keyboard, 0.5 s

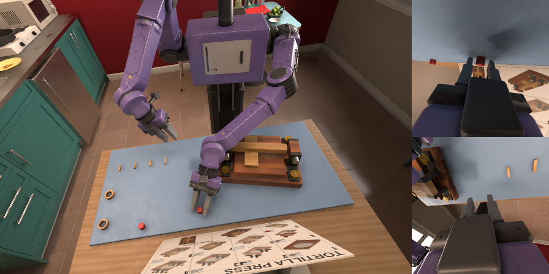R -185 556 491, 35 93 7, -94 35 5, 32. L -81 677 260, -27 71 -65, 92 0 -39, 35. Base. Camera 709, -7 76 65, 100 9 0

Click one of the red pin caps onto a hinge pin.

L> r7 q1 j1 x35
